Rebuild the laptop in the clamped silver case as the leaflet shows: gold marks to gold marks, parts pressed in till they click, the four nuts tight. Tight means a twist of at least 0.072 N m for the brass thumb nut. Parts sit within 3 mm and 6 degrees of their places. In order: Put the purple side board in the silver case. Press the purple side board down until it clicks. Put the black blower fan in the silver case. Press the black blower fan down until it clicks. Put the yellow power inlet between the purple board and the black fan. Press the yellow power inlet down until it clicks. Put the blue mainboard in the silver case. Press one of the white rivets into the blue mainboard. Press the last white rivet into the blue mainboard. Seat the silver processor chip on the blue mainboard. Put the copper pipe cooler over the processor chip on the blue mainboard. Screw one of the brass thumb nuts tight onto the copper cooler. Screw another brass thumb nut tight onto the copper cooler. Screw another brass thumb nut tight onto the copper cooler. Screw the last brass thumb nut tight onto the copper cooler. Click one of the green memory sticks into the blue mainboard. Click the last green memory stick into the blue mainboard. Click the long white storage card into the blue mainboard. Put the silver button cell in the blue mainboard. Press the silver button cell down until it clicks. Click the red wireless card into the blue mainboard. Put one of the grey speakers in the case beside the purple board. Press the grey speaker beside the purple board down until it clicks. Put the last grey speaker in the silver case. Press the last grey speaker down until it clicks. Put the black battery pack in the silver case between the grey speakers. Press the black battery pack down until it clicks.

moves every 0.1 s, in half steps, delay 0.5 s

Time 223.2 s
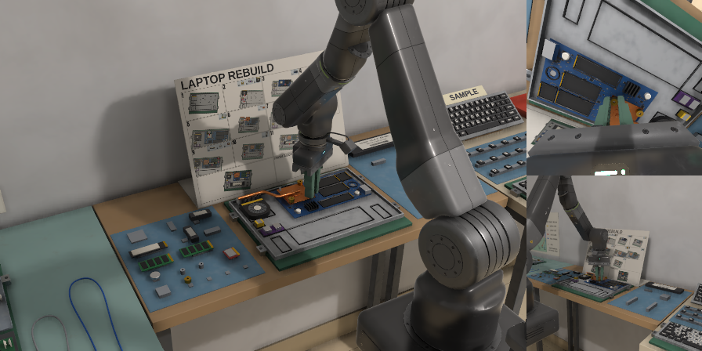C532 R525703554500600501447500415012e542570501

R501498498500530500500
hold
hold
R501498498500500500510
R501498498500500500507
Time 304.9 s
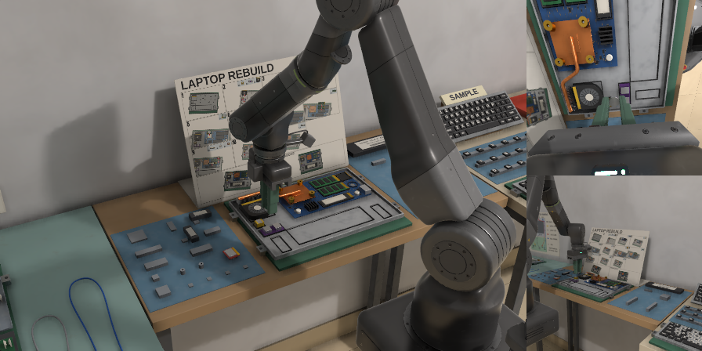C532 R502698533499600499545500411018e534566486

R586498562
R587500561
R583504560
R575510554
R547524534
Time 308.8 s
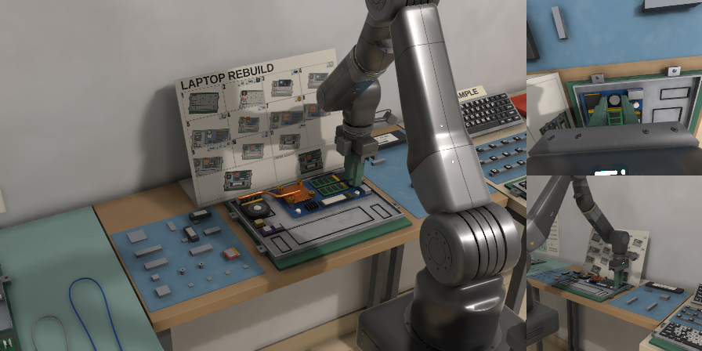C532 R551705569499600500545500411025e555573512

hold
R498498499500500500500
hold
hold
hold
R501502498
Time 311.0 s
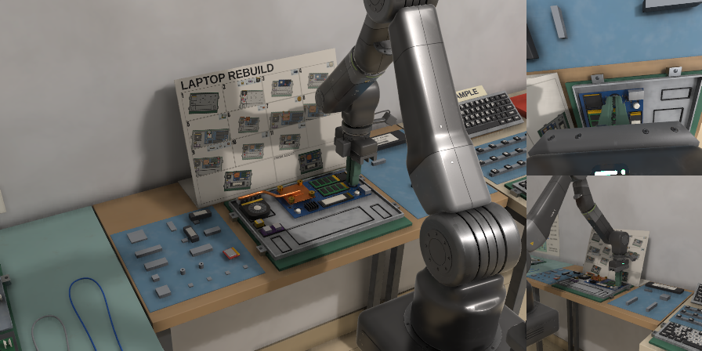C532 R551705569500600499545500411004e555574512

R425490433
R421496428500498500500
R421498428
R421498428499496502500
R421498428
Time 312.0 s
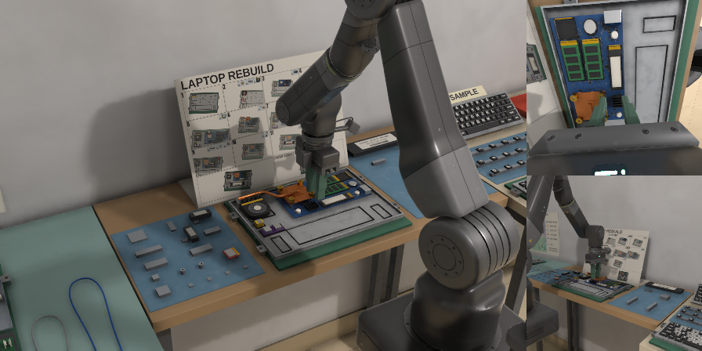C532 R524699546500600500547500412027e544566495

R421498428499498502500
R423498429499498502500
R423498429499496502500
R428502433
R448512452
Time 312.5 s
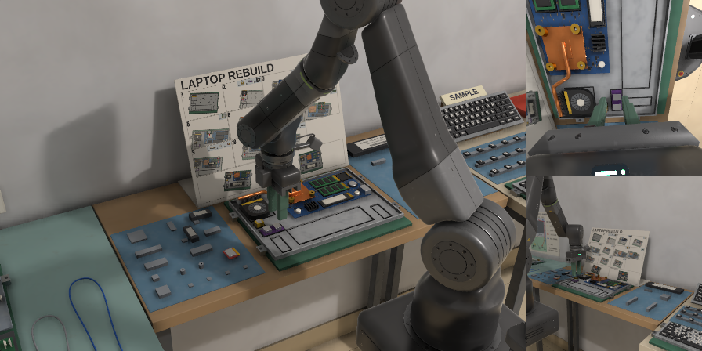C532 R504699529501600500549500413027e534565484

R470518473
R490514490
R500506497
R503500500
hold
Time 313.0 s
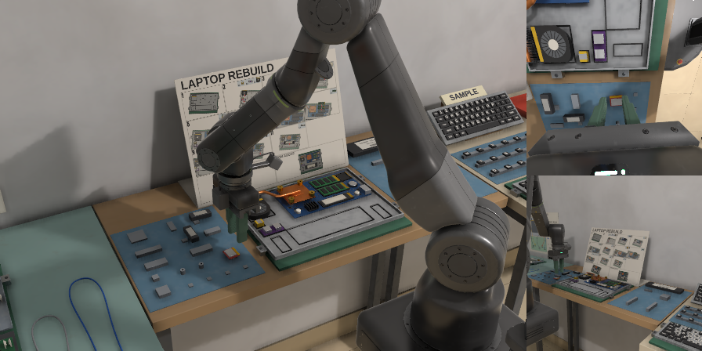C532 R481700508500600500551500414027e525567473

hold
hold
hold
R504498501
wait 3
R503510500
R504520501502498501500
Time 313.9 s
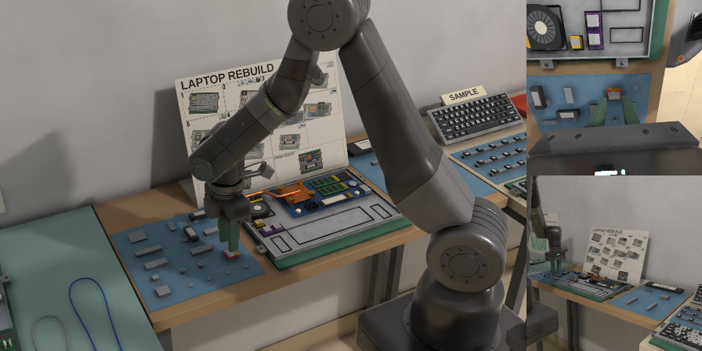C532 R479702506500600499551499414027e521569472

R504526501
R503522500
R501512498
hold
hold
R503500500500500500473
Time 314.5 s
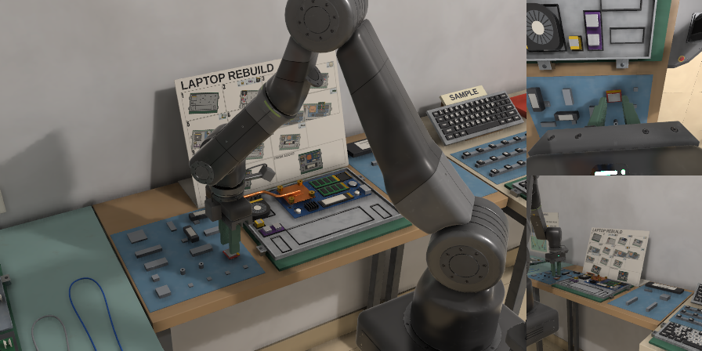C532 R479705506500600500552500414027e520570472

hold
hold
hold
hold
hold
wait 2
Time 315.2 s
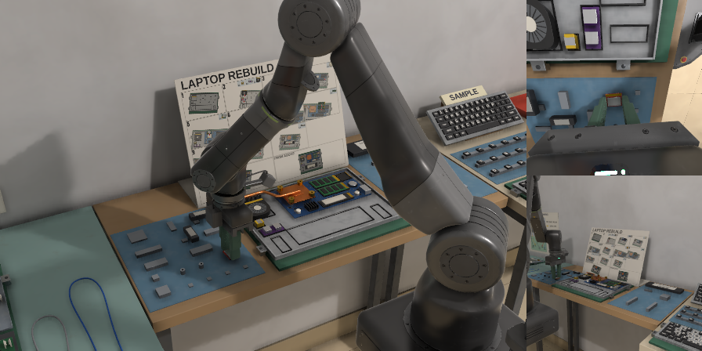C532 R479708506500600500552500415027e518571473

R502484501
R505466504
R515454516
R534452532500502500500
R553468553
R566488570
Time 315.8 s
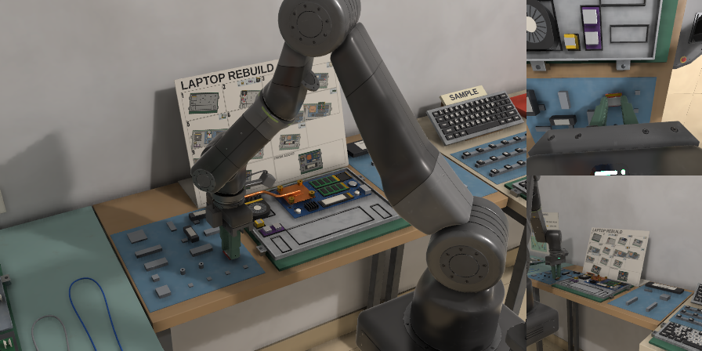C532 R479707506500600500552500415023e518571473

R573498577501502498500
R574500578
R573500577501502498500
R573498577
R575498577501502498500
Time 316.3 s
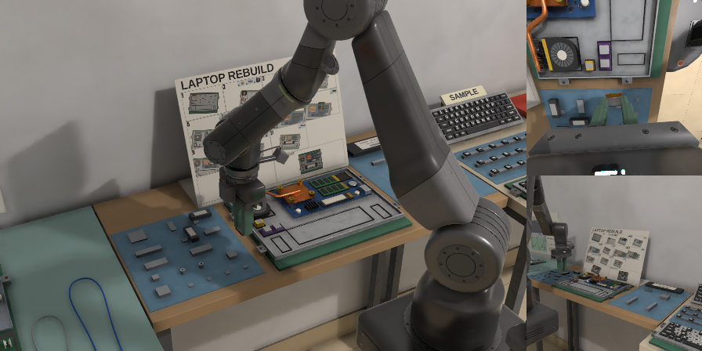C532 R488698515499600500551500414022e527566474

R574498576
R573498577501502498500
R573498577
R573500577500502500500
R574500576
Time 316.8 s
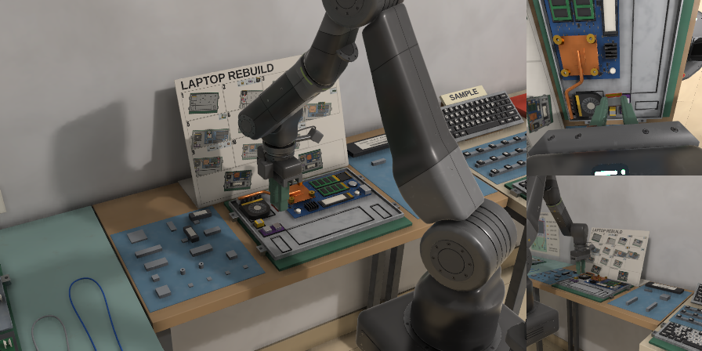C532 R507698537500600500550500413022e535566486

R574498576501502498500
R572498574
R569502572501502498500
R564510566
R541522542
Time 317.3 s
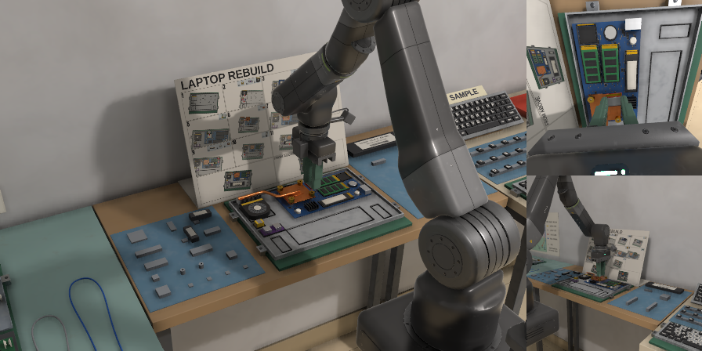C532 R527698558500600499548499412022e544569499

R518532516
R503522502
R500510497
R500500497
hold
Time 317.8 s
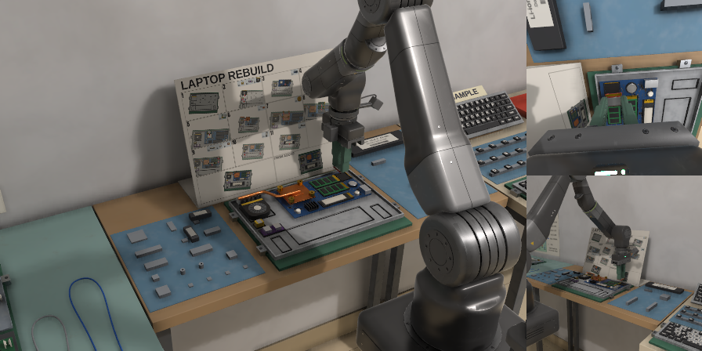C532 R545699577501600499547499412022e552574512

hold
hold
hold
R497498498
hold
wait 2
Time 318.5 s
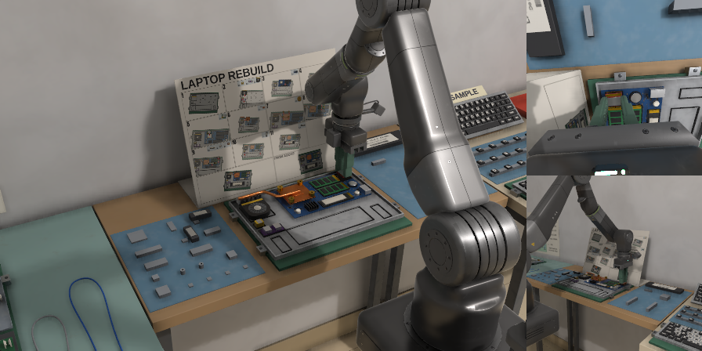C532 R546704578501600500547499412023e552577516

R502502497501502498500
R502506497
R501508498
R500508500502502501500
R501512498
R500514497500500500500
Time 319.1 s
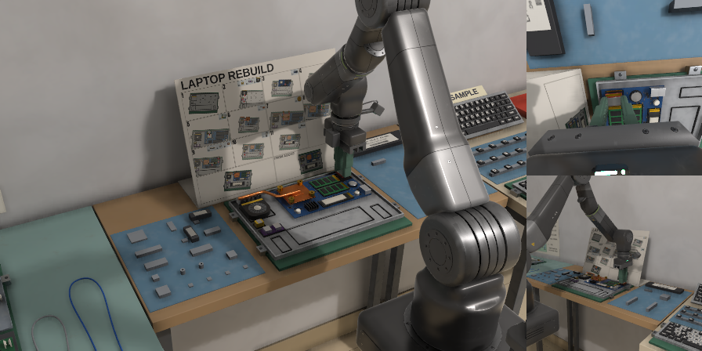C532 R546704578501600500547499412023e552577516

R500522497
R501526498
R501528498
R501526498
R501514498
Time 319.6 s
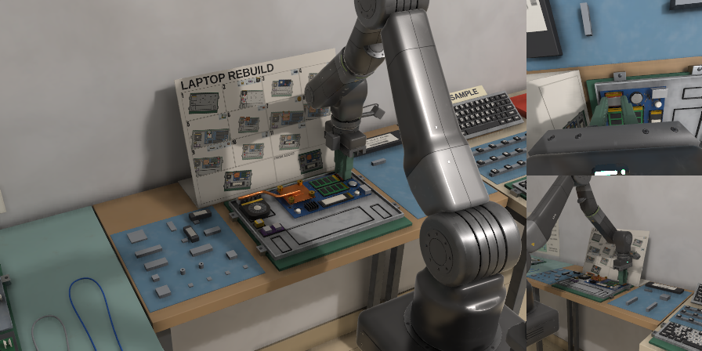C532 R546706578501600501546500411023e552578516

R501502498
R501498498
R501494498
hold
hold
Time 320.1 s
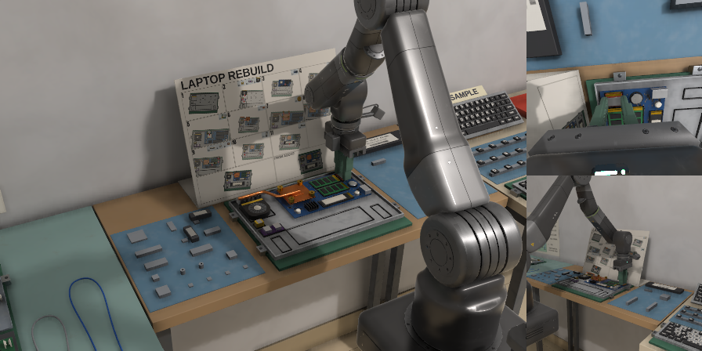C532 R546706578501600501546500411023e552578517

R501496498
R501496498501500498510
R501496498501500498504
hold
hold
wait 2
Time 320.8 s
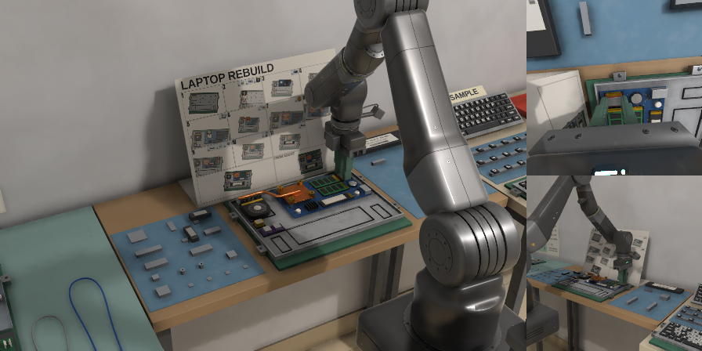C532 R546706578501600500546500411023e552578516

R500498497
R498484496
R493470493500496500500
R468466479500484500500
R441472462499470502504
R420484450499460502500
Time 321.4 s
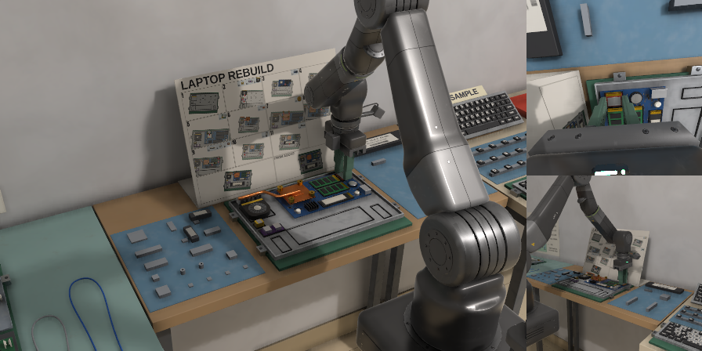C532 R546705578502600501546500411027e552578516

R414494445500454500500
R409498444498452499500
R409500444497454500494
R409500444499454502500
R411500443499454502500
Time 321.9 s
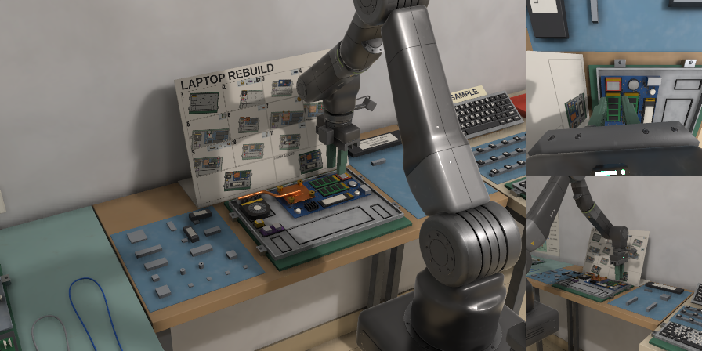C532 R541700575502600501553500415027e550574510

R411498443499454502500
R411498443499454502500
R411498443499452502500
R411500446499452502500
R411500446499454502500
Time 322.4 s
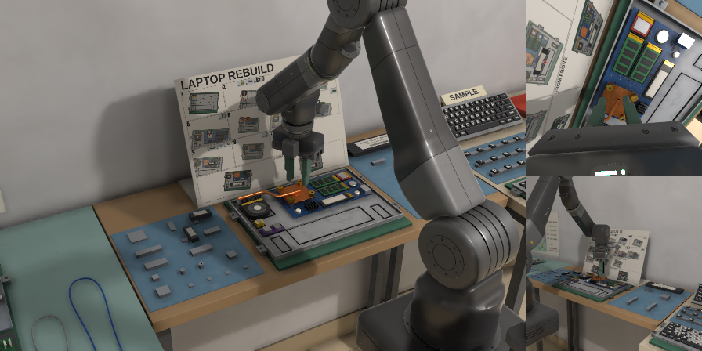C532 R515699559502600500586499449024e538572501

R411498446499454502500
R412498444499454502500
R412500444499454502500
R412500444499454502500
R419502449499458502500
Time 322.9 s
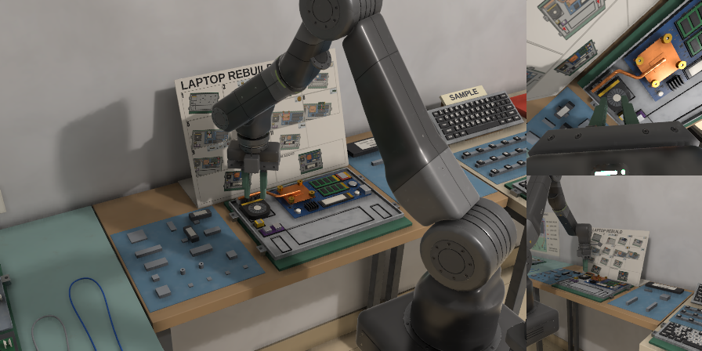C532 R490699544501600500600499491024e527573491

R444514465499470502500
R474526481499486502500
R492520494499496502500
R501508498
R503500500
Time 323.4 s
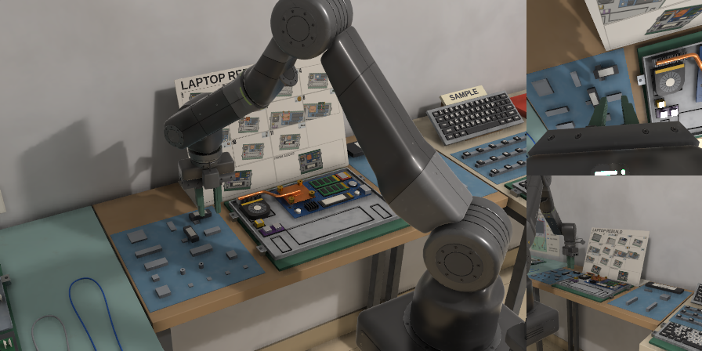C532 R467699530501600500595499530024e515577483

hold
hold
hold
hold
R504498501
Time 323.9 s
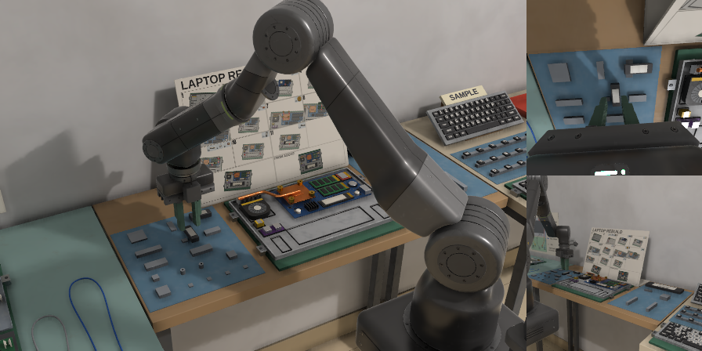C532 R456703524500600499588500548024e509581481

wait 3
R504508501
R504520501
R503524502
R502520501
R503512500
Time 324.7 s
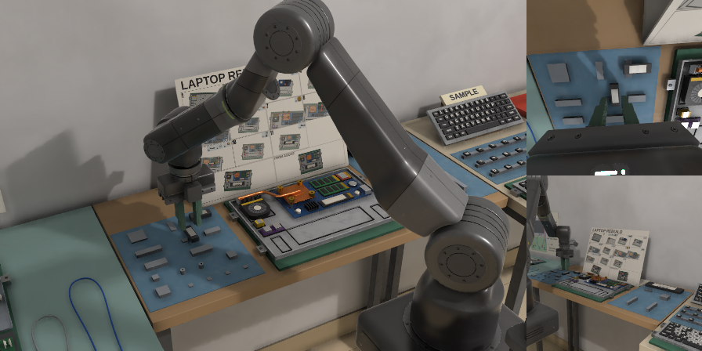C532 R457703524500600499588500548024e509581481

hold
hold
R501498498500500500475
hold
hold
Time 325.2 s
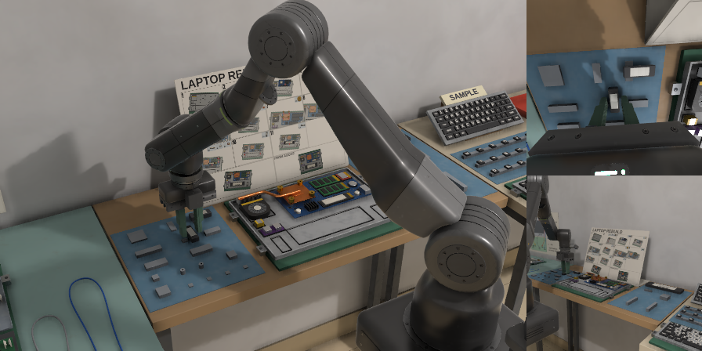C532 R457708525500600499588500548024e507584483

hold
hold
hold
R503482500
R508468499
R526460494
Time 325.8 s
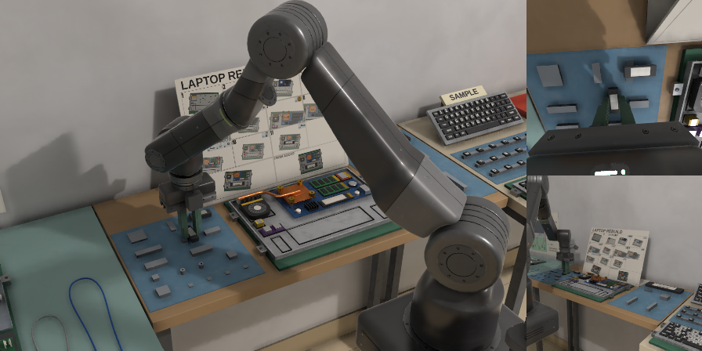C532 R457709525500600499588500548017e507584483

R550464489
R575476482
R590490478
R595498478
R597498479500502497500
R598498477
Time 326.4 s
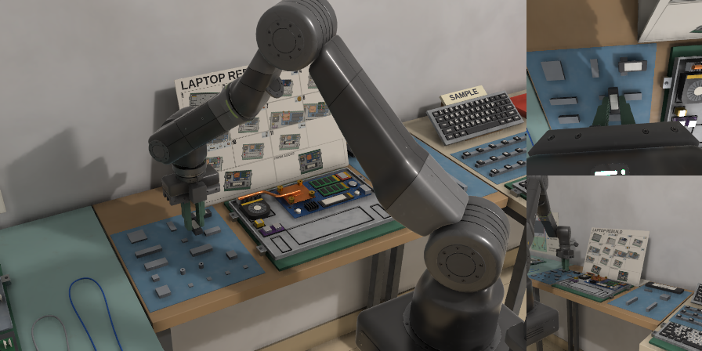C532 R459703524500600499588500548017e511580481

R596498476
R595498478
R587500479
R559512486
R530522492
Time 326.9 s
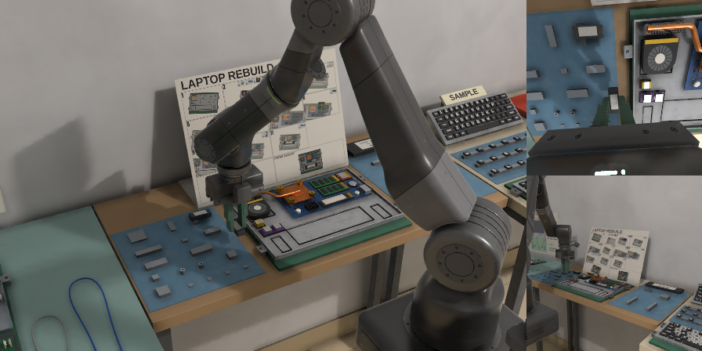C532 R482701519500600499588500547017e523570478

R512518497
R506508499
hold
hold
hold
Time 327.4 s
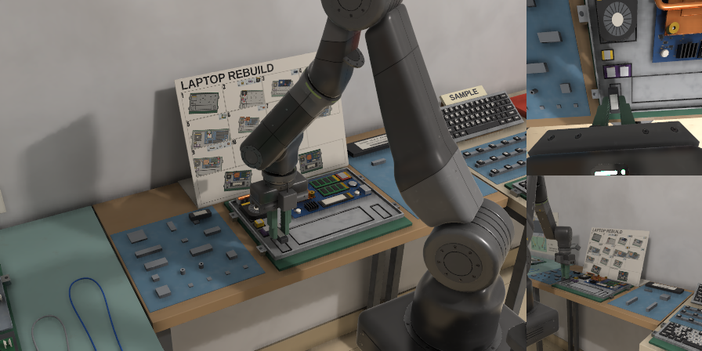C532 R505702513501600499588500547017e533563476

R498500499497504500500
R498500499496506502500
R500504500
R500506500500502500500
R500506500
R501506498
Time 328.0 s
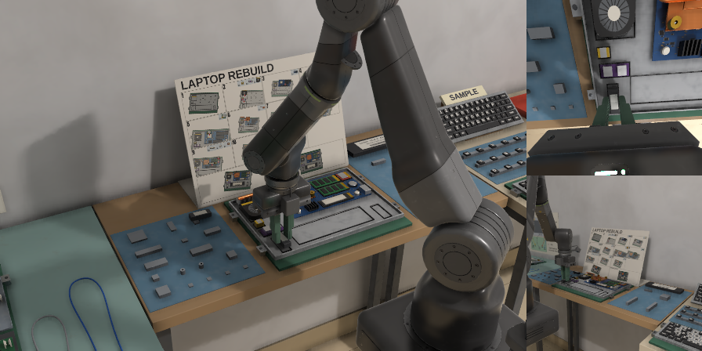C532 R506704513501600499589500547017e532564478

R503504500
R501502498500500500510
R501502498500500500507
hold
hold
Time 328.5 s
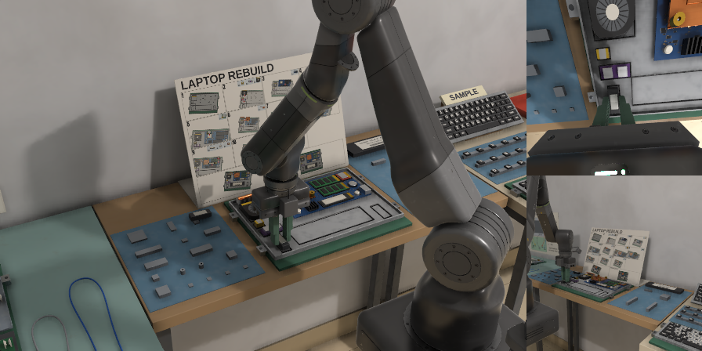C532 R506706513501600497590500544017e531565479

hold
R503494500
R502488501
R500486500
R501488498
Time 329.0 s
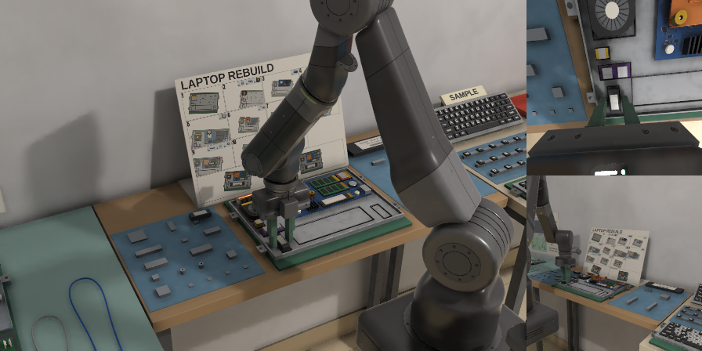C532 R506706513501600497590500544025e530566479

R501492498502496501500
R502496501503494502500
hold
hold
hold
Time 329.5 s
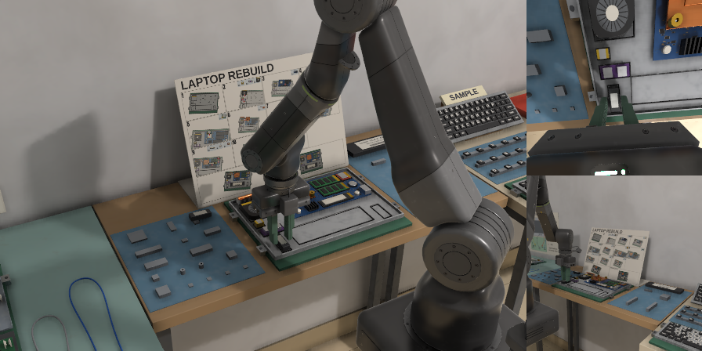C532 R506704513501600497590500544024e532565478

R501498498500500500483
hold
hold
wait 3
R503502500
R503506500
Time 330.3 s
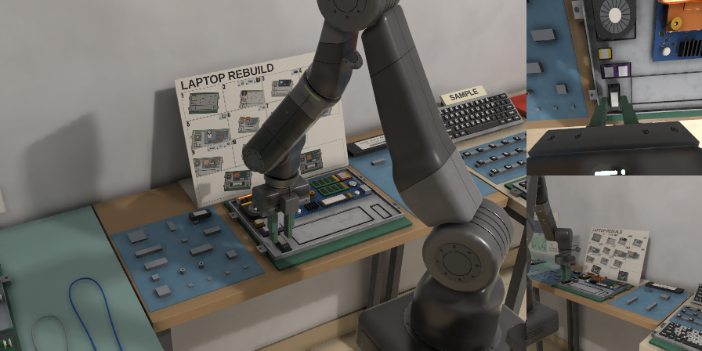C532 R506704513500600499589500546024e532564478

R502510501
R500512500
R500514500
R501518498
R501520498
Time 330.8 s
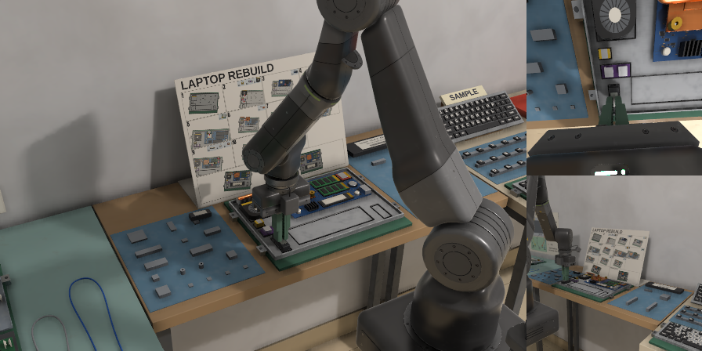C532 R506704513500600499589500546003e532564478

R501520498500500500500
R501516498
R500506500
R501502498
R501500498
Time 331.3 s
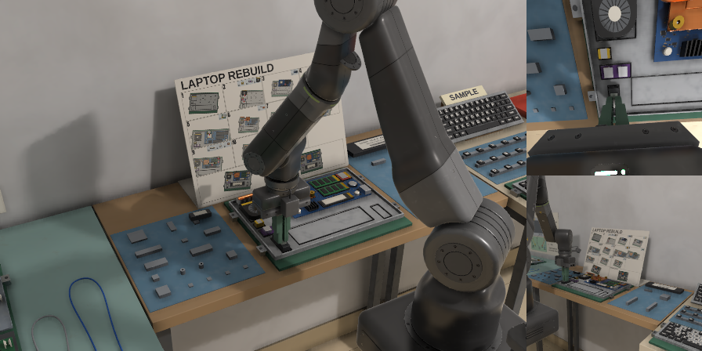C532 R506705513500600499589500546003e531565478

hold
hold
R495486504500494500500
R483472510499482502500
R456478527499454504500
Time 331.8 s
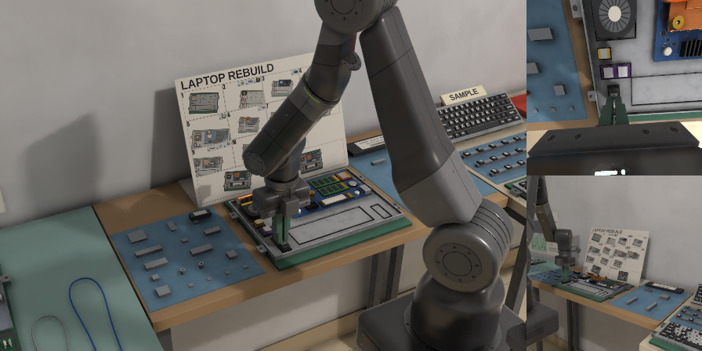C532 R506705513500600499589500546003e532565478

R430492546501428506526
R415500557500416507500
R412500557501412508500
R412498557504410508500
R411498554506410509500
R413498556506412509500
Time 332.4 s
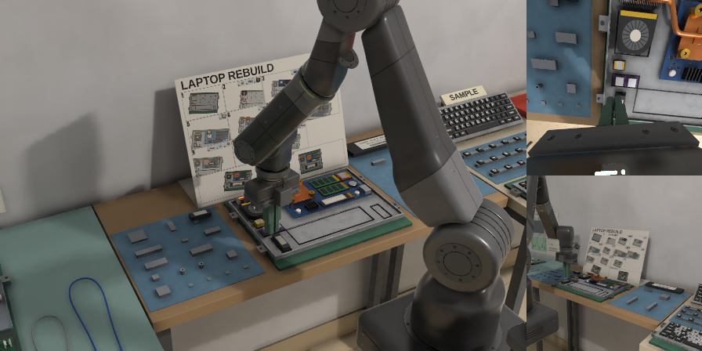C532 R499701518498600499574502567003e532564478

R418500552506418509500
R437506539504438508500
R461510523504460505500
R485506511502480504500
R498502503
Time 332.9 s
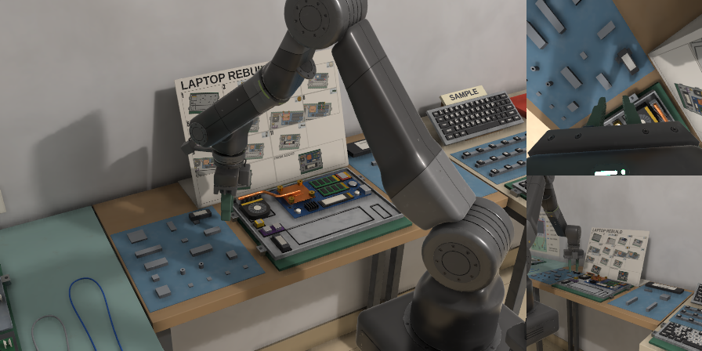C532 R474701533493600498500503600029e522574486

R503500500502500501500
hold
hold
hold
R500500500501496498500
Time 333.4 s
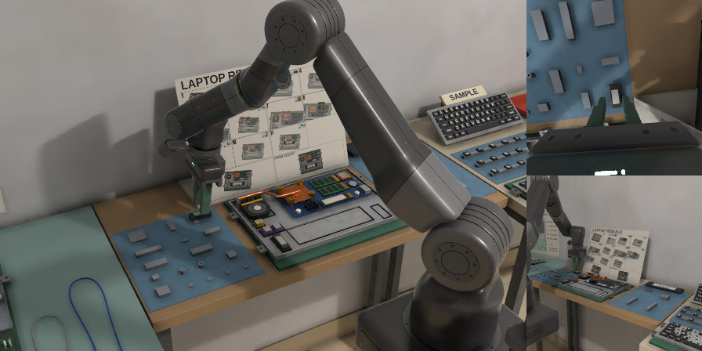C532 R462703541490599496459499591029e514582492

R499502502501494498500
R499508502501494498500
R499516502501494498500
R498522499
R501520498
R501512498
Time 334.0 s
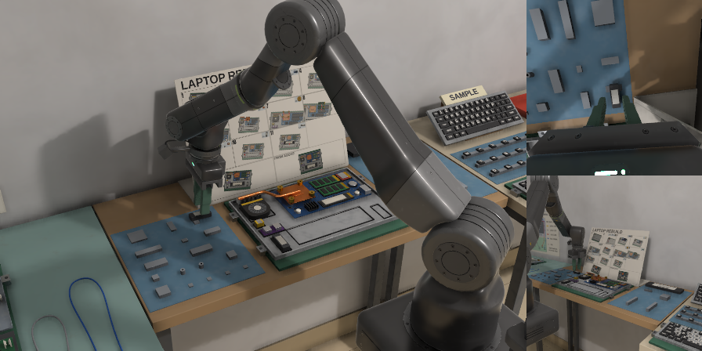C532 R462703541490599497458498591029e514583492

hold
hold
R503498500500500500470
hold
hold
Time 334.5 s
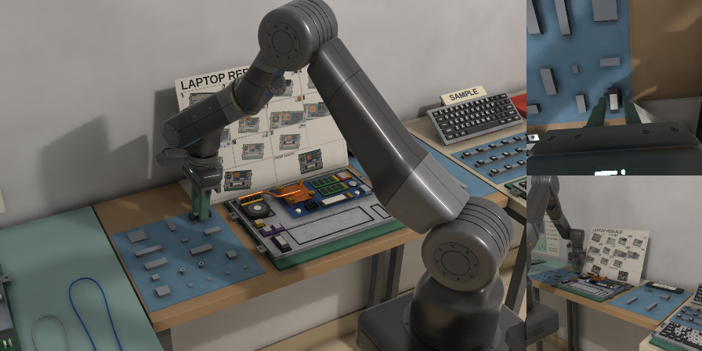C532 R461708541491600497455498589029e511586493

hold
hold
hold
hold
hold
R503482500
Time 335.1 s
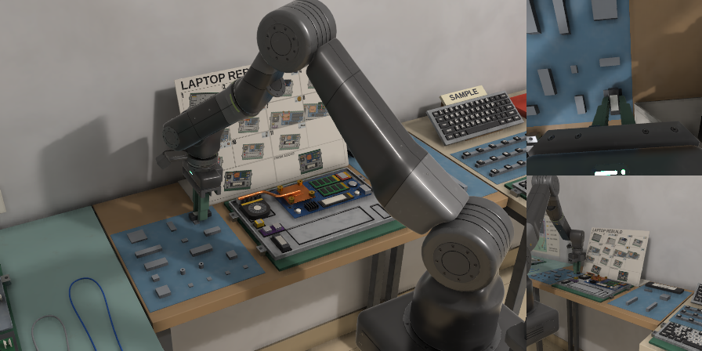C532 R461709541492600497455499589017e511586493

R504464498500502500500
R516450499500506500500
R532446501498512499500
R562460500498526499500
R589482500498538496500
R603494501498544496500
R608498501498546496500
R608498501498546496500
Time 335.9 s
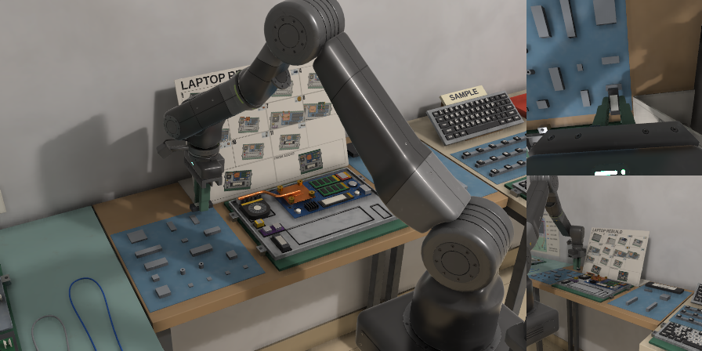C532 R463701541492600498458499591017e514582491

R606498500498546496500
R606498500498544496500
R606498500498544496500
R606498500498546496500
R604498499498546496500
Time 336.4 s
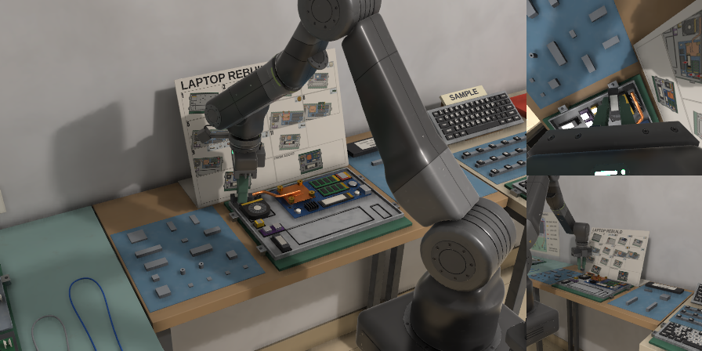C532 R487697542493600498494501600017e527572490

R606498497498546496500
R606498500500546497500
R606500500501546496500
R606500500501546496500
R606498500500544497500
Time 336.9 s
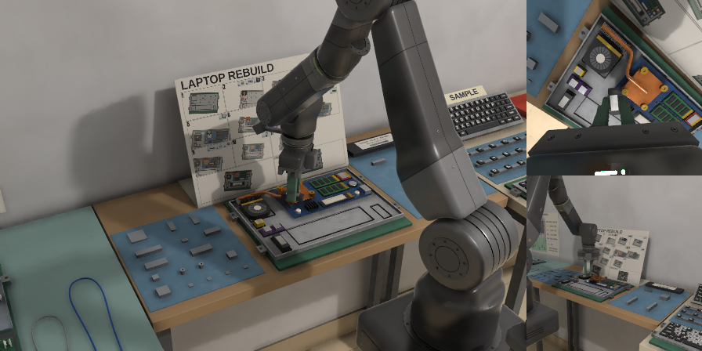C532 R513697542495600499533503594017e541566491

R603500501500544497500
R592510500501540496500
R576522498501534496500
R544532500500520497500
R517536500
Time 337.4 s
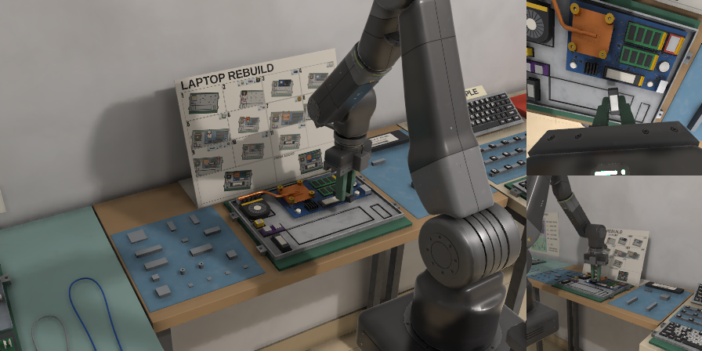C532 R545697542498600499573502568017e554562492

R503524500
hold
R500500497
hold
hold
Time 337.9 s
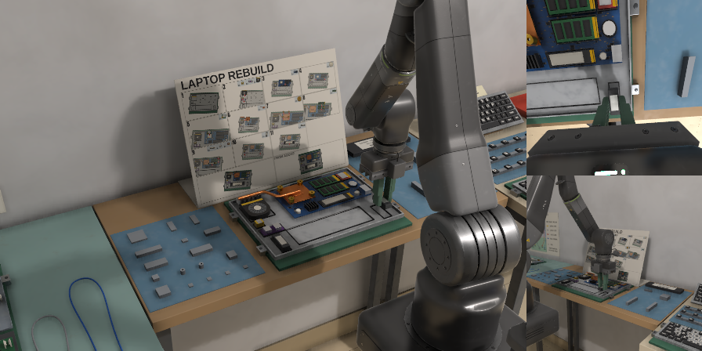C532 R564703542499600499589501545017e562562497

hold
hold
hold
R498500499
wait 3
R501502498
R501506498501500498500
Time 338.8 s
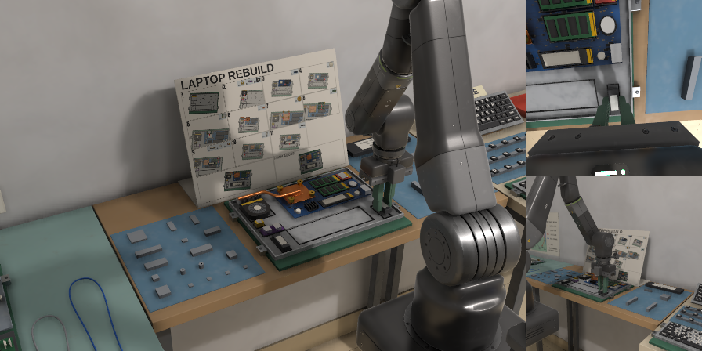C532 R564705542500600499589501545017e561564500

R501506498
R498506499
hold
R501502498502500501510
R500502497502500501507
R500500497500500500500
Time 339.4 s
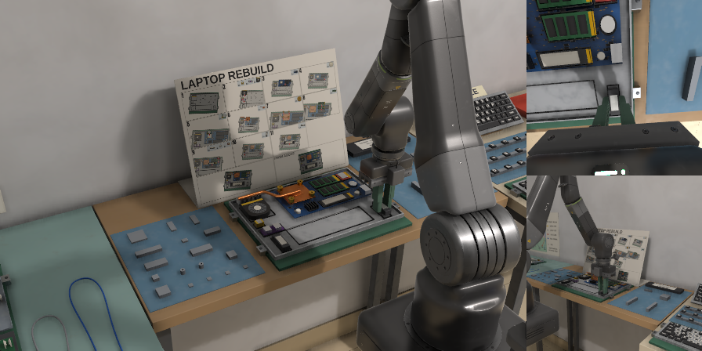C532 R564706542500600500589500545017e561565501

hold
hold
R501492498
R501486498
R501484498
